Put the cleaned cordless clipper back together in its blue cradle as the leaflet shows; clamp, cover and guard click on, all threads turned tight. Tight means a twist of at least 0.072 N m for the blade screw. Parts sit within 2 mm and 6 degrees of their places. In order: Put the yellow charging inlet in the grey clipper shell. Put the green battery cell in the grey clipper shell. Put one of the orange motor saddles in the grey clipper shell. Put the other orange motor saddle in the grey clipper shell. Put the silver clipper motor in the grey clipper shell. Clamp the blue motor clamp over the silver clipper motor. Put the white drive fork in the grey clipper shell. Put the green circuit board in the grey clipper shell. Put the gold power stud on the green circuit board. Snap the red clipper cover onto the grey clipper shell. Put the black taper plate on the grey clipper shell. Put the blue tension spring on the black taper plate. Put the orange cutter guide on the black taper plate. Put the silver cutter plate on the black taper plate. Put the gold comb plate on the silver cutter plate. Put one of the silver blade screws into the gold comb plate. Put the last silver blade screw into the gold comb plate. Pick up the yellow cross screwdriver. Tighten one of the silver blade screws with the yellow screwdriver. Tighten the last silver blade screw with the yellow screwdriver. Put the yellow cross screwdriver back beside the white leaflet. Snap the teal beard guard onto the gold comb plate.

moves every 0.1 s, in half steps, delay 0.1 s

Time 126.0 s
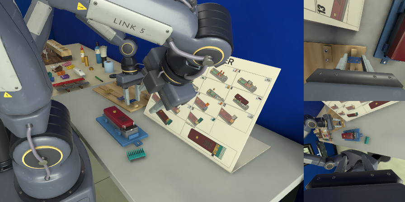C527 R494563370460571558540571442046e447490322 L475613473500600500424500435043e416504474

L499426469500502500500e470476481
L504452440500504500500
L505480413500504500500
L505496397500504500500
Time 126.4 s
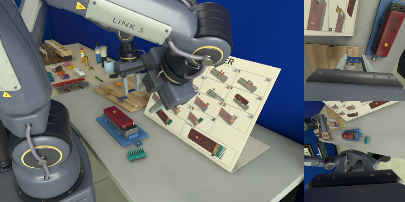C527 R494563370460571558540571442046e447490322 L476600464501600500423500436043e410499470

L505500393500506500500
L507504394499506502500
L506504396500504500500
L506502396500504500500
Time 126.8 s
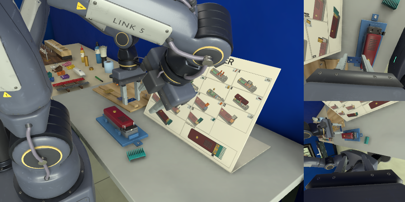C527 R494563370460571558540571442046e447490322 L477601441500600500421500439043e415498463

L505502397498506499500e534504464
L505510402498506499500e540510465
L503520417500504500500
L502530444
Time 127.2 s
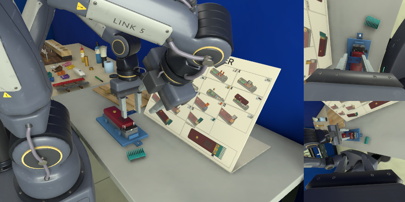C527 R494563370460571558540571442046e447490322 L479603420500600500418500442043e422498454

L499534477
L497524496
hold
hold
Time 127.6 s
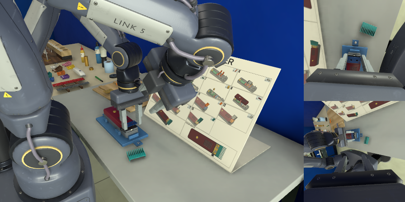C527 R494563370460571558540571442046e447490322 L479608415500600500418500443043e429501450

hold
hold
hold
hold
L497498501
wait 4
L497500501
L497502501
L497504501
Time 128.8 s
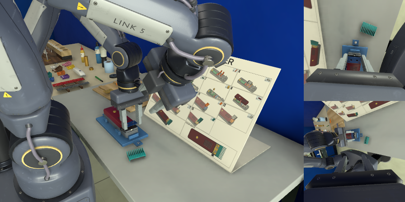C527 R494563370460571558540571442046e447490322 L479608415500600500418500443043e428501450

L496504500
L496504500
L497506501
L497508501
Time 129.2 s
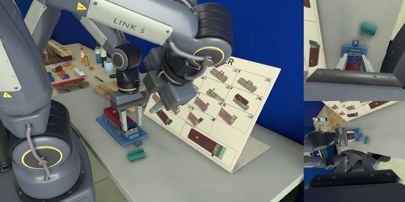C527 R494563370460571558540571442046e447490322 L479609415500600500418500443043e429501450

L497508501
L497506501
hold
hold
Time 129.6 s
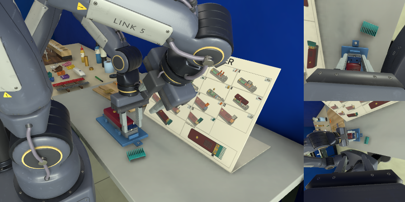C527 R494563370460571558540571442046e447490322 L479611415500600500418500443043e430502449

hold
L497498501500500500510
L497498501500500500507
hold
hold
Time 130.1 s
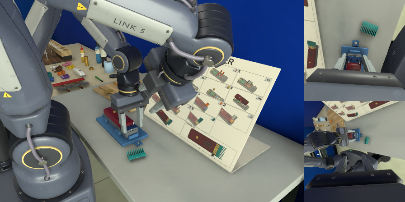C527 R494563370460571558540571442046e447490322 L479611415500600500418500443053e430502449

L497482501
L495450504
L491438525499502497500
L485450560498504499500
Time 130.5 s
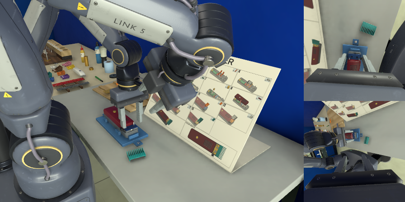C527 R494563370460571558540571442046e447490322 L479605416500600500418500443050e427500450

L478472589500506500506
L476490601500506500500e453496552
L474498604502506501500
L473500609502506501500
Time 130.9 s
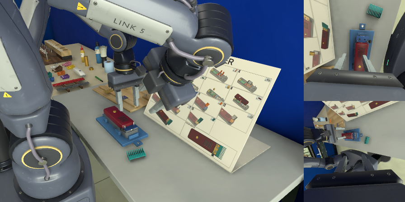C527 R494563370460571559540571442046e447490322 L475600435500600500416500446050e416497459

L475500605500508500500
L474500607500508500500
L475502605500506500500
L474502607502506501500
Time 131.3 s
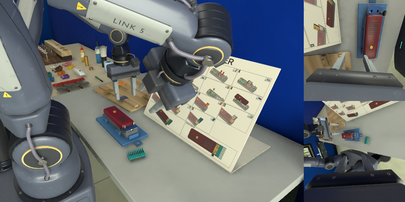C527 R494563370460571558540571442046e447490322 L470600457500600500413500451056e407497467

L475500605500506500500
L475500605500506500500
L474500607500506500500e476512530
L476502604502506501500e481514530
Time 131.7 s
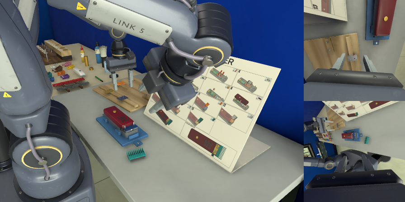C527 R494563370460571558540571442046e447490322 L466601480500600499411500455056e401498473

L475500605503506499500
L476500604501506498500
L475500603500506500500
L475502605502506501500
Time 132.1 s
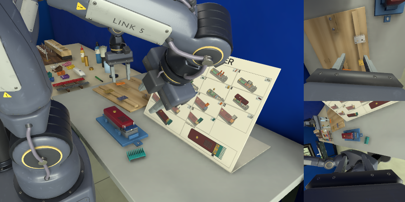C527 R494563370460571558540571442046e447490322 L461601502500600500409500459056e398501479

L475502605502506501500
L474500607500506500500
L477514595500506500500
L483540575501506498500
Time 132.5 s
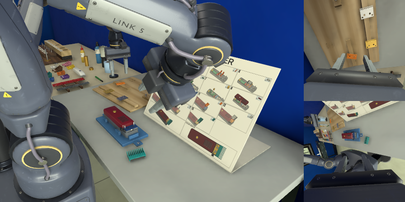C527 R494563370460571558540571442046e447490322 L456601525500600499407500463056e398506485

L491556545
L494554519e508530527
L498538503
L499516497
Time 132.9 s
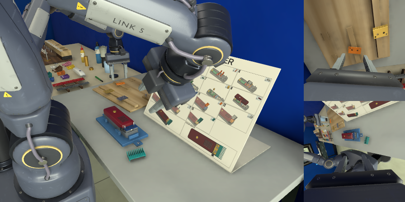C527 R494563370460571558540571442046e447491322 L454612533500600499406500465056e400513492

hold
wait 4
L499498497
hold
hold
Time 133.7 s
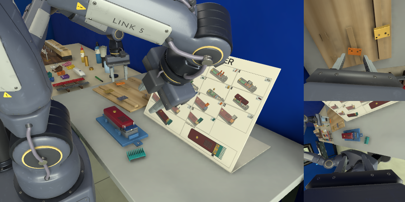C527 R494563370460571558540571442046e447491322 L455613533500600500406500465056e400514493

hold
L499512497500502500500
L499524497500502500480
L499520497
hold
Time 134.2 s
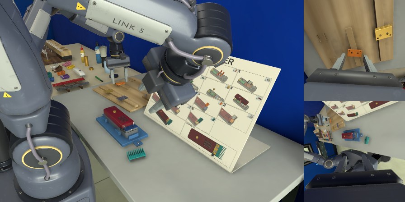C527 R494563370460571558540571442046e447491322 L455617533500600500406500466056e401515494

hold
hold
hold
hold
L498500499500500500491
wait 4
L498464499
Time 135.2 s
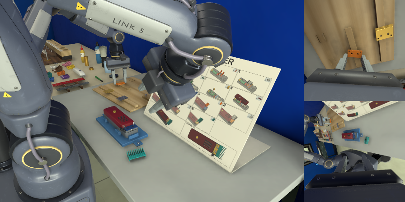C527 R494563370460571558540571442046e447491322 L455617532500600500406500466043e401516494

L499430497
L500420491500502500500
L501432482500506500500
L505454471500518500500
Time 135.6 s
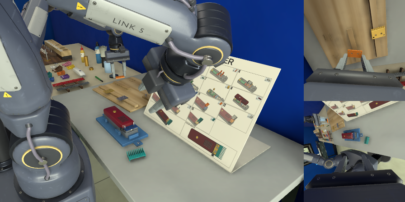C527 R494563370460571558540571442046e447491322 L455606532500600500406500466043e399511491

L507474463500530500500
L508490454500536500500
L510496446500540500500
L512500442500540500500
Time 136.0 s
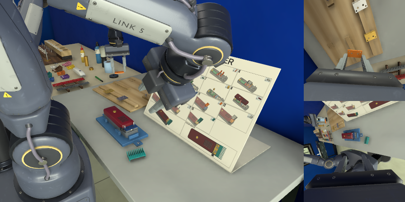C527 R494563370460571558540571442046e447491322 L456600525501600500401501484043e396507487

L511500444500538500500
L511500444500540500500
L509500443500540500500
L511500444500538500500e497496496
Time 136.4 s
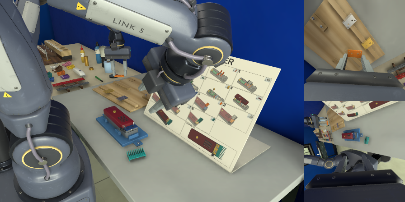C527 R494563370460571558540571442046e447491322 L459600513500600500401500514043e395505484

L511500444500538500500e498498499
L511500444499540502500
L510500441500540500500
L510500441500540500500
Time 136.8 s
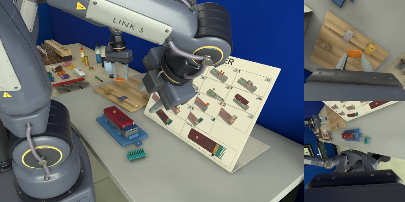C527 R494563370460571558540571442046e447490322 L461600501500600500409500541043e395504483

L510498441500540500500
L511498444498538499500
L511500444498538499500
L511500444500538500500
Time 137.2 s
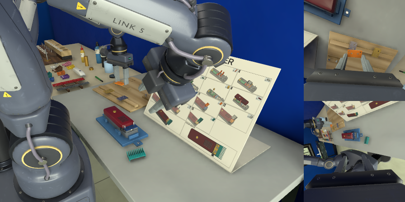C527 R494563370460571558540571442046e447490322 L464600489500600500424500565043e396503481

L511500444500540500500
L512500442500540500500
L509500443500540500500
L509500443500540500500
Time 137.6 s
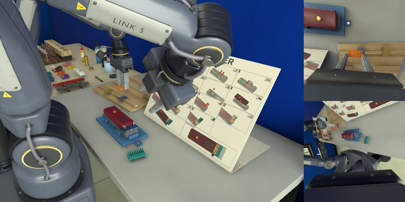C527 R494563370460571558540571442046e447490322 L466600478500600500446500584043e398502480

L511500444500538500500
L511500444500538500500
L511500444500538500500
L509500443498540499500e523510504
